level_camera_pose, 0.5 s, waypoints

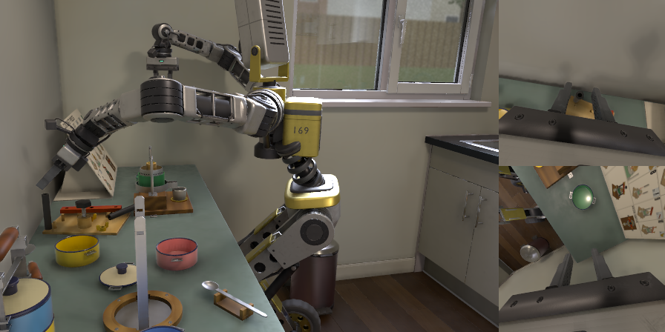R -320 122 1594, 0 100 0, -100 0 2, 36. L -523 324 1046, -66 73 -15, -21 0 98, 38. Base. Camera 465, 1 25 97, 100 -3 0
R420531649500600500400500502036 L369581512434573485479500598038 B500500500

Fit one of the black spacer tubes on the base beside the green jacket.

L369594512433573486479500598038
